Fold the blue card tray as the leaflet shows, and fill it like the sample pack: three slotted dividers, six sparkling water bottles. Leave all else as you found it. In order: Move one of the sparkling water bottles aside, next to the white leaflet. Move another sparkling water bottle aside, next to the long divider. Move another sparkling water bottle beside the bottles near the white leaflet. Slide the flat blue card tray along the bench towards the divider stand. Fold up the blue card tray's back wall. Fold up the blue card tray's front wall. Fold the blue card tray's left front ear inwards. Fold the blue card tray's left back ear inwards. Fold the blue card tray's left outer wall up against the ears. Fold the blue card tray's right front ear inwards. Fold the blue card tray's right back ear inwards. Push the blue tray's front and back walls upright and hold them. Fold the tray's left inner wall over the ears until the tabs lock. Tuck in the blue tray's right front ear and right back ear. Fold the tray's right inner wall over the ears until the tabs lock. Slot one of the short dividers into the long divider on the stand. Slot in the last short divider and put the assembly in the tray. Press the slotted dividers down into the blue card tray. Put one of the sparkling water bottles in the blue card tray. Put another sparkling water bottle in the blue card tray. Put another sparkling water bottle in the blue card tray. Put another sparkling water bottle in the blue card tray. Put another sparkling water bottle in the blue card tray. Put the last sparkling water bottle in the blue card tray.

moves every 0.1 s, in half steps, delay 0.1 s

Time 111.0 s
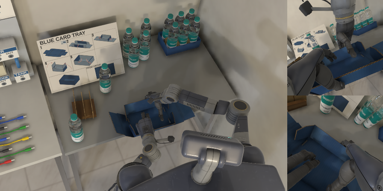C557 R539900480497596472459524588096t515464606i521631606m504631608r488631604l469625584e625839442 L530899460510584553532548418076t515500624i524409626m506410625r490460566l478461559e480889355

R501484494502500499500i501497502 L486492529
R500494493508500501500i501497503 L493494517t501494500
R499506491513502505500 Lt502494500
R499512491517502507500i501496503 Lt502493500
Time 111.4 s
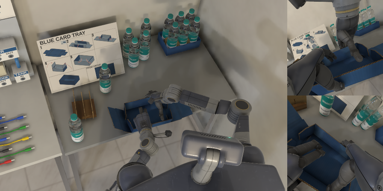C557 R539898479496597476459520589096t515464606i521632606m504631608r488631604l469625584e627838442 L528899466511584553532548418076t514500624i524409626m506410625r490460566l478461559e484890357

R499512491519502509500
R497510492519502509500i501495503e516512491 Lt502494500
R497510492517502507500t500504504i501498502m500495504r500496504l501497503e514510492 Lt502494501
Rt500511510i501499501m500488510r500489510l503491510
